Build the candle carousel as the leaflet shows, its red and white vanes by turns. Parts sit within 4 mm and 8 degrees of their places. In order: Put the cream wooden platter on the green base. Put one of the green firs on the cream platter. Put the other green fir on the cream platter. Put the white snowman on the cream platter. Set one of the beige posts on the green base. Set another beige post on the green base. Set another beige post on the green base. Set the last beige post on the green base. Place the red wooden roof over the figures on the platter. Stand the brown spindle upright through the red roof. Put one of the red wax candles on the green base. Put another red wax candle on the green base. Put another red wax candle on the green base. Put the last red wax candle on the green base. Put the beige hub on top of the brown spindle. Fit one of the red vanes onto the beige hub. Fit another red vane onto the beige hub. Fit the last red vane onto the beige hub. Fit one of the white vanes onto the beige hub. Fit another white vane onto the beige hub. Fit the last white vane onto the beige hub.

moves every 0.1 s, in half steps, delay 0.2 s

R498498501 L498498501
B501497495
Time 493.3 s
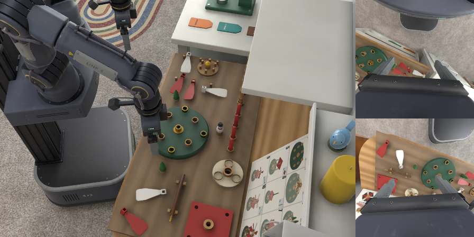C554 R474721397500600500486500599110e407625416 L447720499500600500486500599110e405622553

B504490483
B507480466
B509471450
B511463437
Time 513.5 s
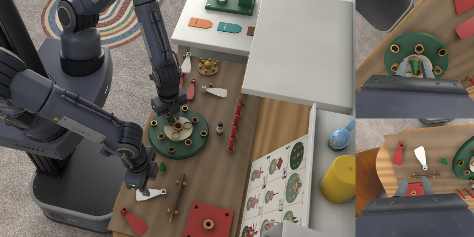C554 R471741366513599496525500597038e405630374 L484765441502600498587499550036e463643485

R512506559502500508500 L499438503
R515518580503500510500 L502428508500498500500
R519534596502500513500e563520518 L513428534499488498500
R519544600504500512500 L525436568498476496500
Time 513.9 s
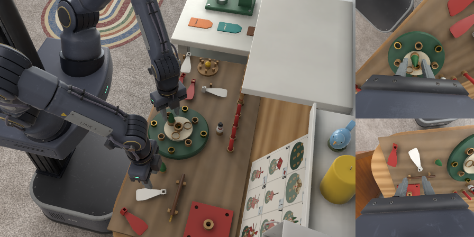C554 R473743377508600498525500597038e411631376 L484754441502600498586499550036e459638491

R516548590503500510500 L539456599498466496500
R513546574502500508500 L547468615498462496500
R508538547 L549480625498460496500
R504530525501500502500 L549484628498460496500
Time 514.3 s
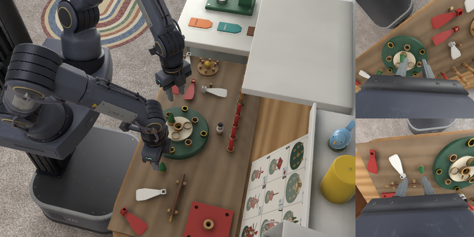C554 R477752395501600499525500597038e424636381 L492744459505600497574498567036e453631505

R500516509 L549486625497462495500
L549488623497464495500
L549490625496464496500
R498498501 L549492625496462496500
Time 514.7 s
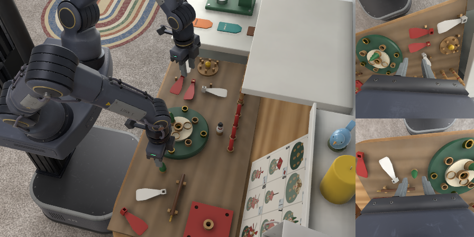C554 R477756398500600500525500597038e429638383 L502741484509600497553498585036e449629518

L546496613496466496500
L541498600498468496500
L531502574498478496500
L517504547499488498500
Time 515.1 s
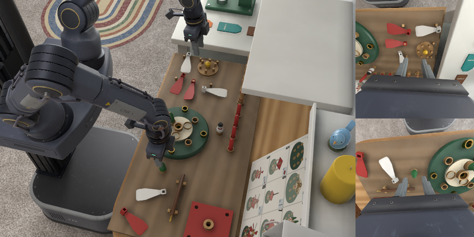C554 R477756398500600500525500597038e429638383 L512740508512599496531500595036e448630527

L507504523
hold
hold
hold
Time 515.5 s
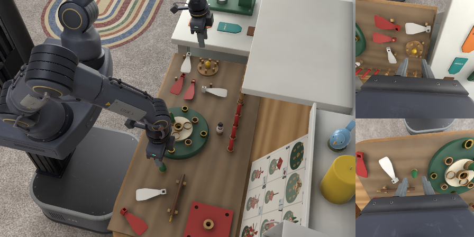C554 R477756398500600500525500597038e429638383 L515741514513599496525500597036e449631529

hold
hold
L499498498
hold
hold
L497498499
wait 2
R499508498
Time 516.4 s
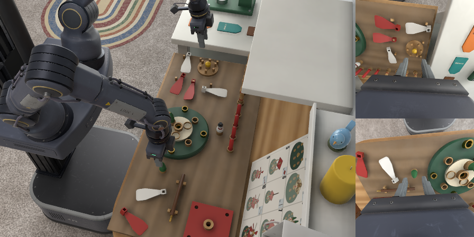C554 R477756398500600500525500597038e429638383 L515741514513599496526500597036e449631528

R500520496
R500540496
R499556498
R498560501
R498552501
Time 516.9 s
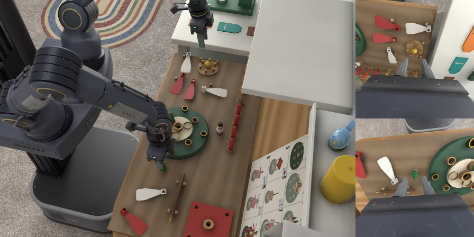C554 R478762397500600500525500597038e433642383 L515741514513599496526500597036e449631528

R498538501
R497524499
R500512500
hold
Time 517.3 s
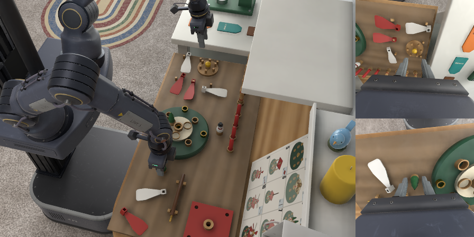C554 R478772397500600500525500597038e439647384 L515741514513599496526500597036e449631529

hold
R497498499
R497498499502500499480
hold
hold
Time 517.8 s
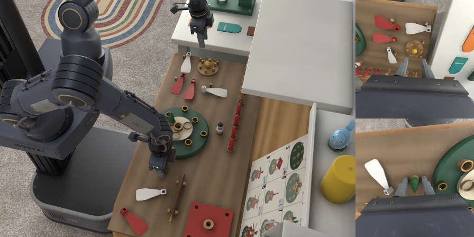C554 R478773397500600500525500597038e439647384 L515741514513599496526500597036e449631529

hold
hold
hold
R498496501
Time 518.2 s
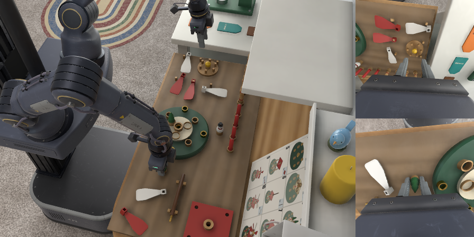C554 R478773397500600501525499597023e439647383 L515741514513599496526500597036e449631529

R499480503500500500495
R502460508
R513440527500494500500
R526432552500488500500
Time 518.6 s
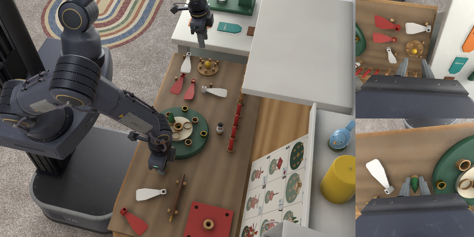C554 R478769398500600501525499597023e437645383 L515741514513599496526500597036e449631529

R540438580498484501500
R548452599498482501500
R555470613500480500500
R555486609500480500500
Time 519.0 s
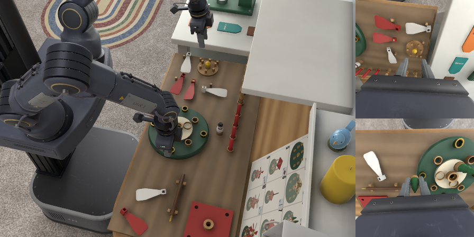C554 R486757413500600500515500599023e437642391 L515741514513599496526500597036e449631528

R550502600500482500500e548536550
R542516588502484499500
R529526557502490499500
R515526530501494497500
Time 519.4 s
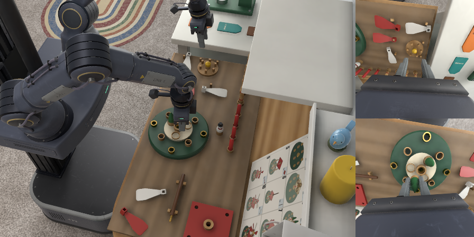C554 R495756431499600499503501600023e443646399 L515741514513599496526500597036e449631528

R504516509
hold
R497500499500500500500
hold
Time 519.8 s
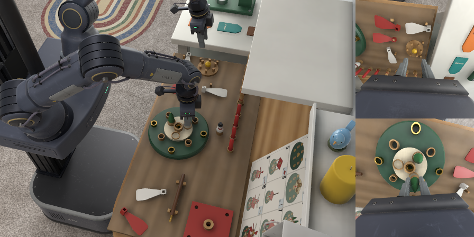C554 R498761437500600500499500600023e449651404 L515741514513599496526500597036e449631528

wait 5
R498504496501500497500
R499510494502500495500
R499512494502500495500
R498512496
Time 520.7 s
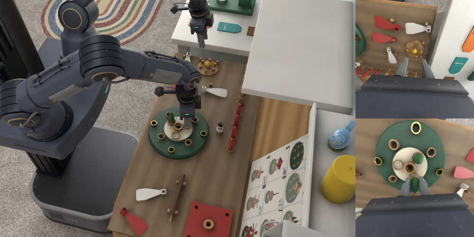C554 R499762437502600500499500600023e449651404 L515741514513599496526500597036e449631528

R497512499
R498510501
hold
R499500498
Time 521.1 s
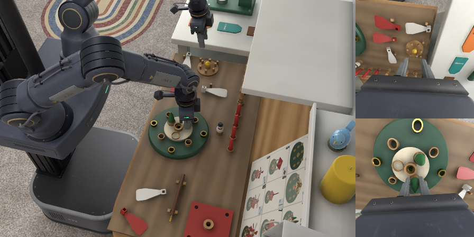C554 R498764437503600501499499600023e449652404 L515741514513599496526500597036e449631528

hold
hold
hold
hold
hold
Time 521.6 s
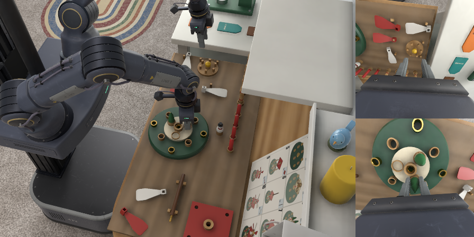C554 R499765437503600501499499600023e449652404 L515741514513599496526500597036e449631528

hold
hold
R499498498500500500513
hold
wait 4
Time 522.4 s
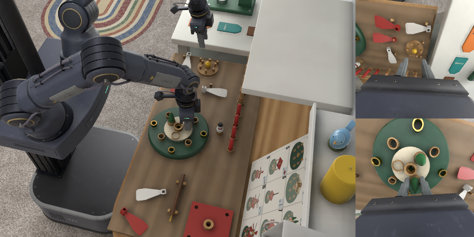C554 R499765436503600501499499600036e449652404 L515741514513599496526500597036e449631528

R497490499
R497472499
R497452499
R497438499
R511436499501494497500
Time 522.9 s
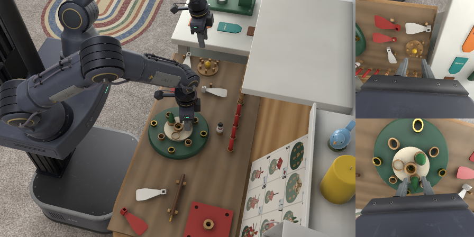C554 R499761436503600501499499600036e447650403 L515741514513599496526500597036e449631528

R532444497504484494500
R563466495504470489500
R594494495504458482500
R606516496504454480500
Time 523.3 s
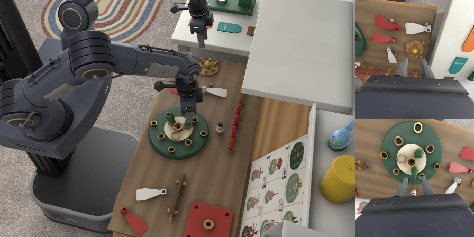C554 R503749436506600502492498600036e445647400 L515741514513599496526500597036e449631528

R596526494503460483500
R574526496502468486500
R546526497501480488500
R521518498
